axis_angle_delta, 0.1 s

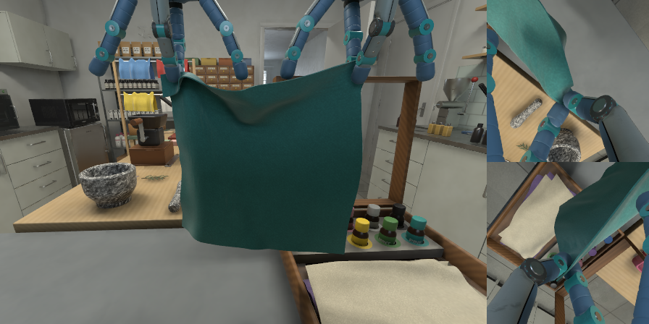R 423 -123 1186, 0 1 -100, 100 3 0, 0, tips 0 -5 124, 75 0 122, 0 3 127, -76 0 122. L 434 78 1188, 0 0 -100, -100 -5 0, 0, tips 0 4 124, 76 0 122, 0 -8 123, -83 0 119. Base. Head 0 17. Camera 170 0 1162, 95 0 -30, 0 -100 0

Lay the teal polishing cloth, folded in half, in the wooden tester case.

right position: -0.1 0.1 0.0; rotation: -0.87 0.48 0.13 0.1; thumb: 0.0 2.9 -2.2; index: 0.0 0.0 0.0; middle: 0.0 -4.3 -3.7; ring: 0.0 0.0 0.0
left position: -0.1 0.1 0.0; rotation: -0.56 -0.83 -0.02 0.1; thumb: 0.0 -2.6 -2.0; index: 0.0 0.0 0.0; middle: 0.0 3.4 -3.0; ring: -0.2 0.0 -0.1
base: 0.2 0.4 -4.6
head: 0.0 0.1
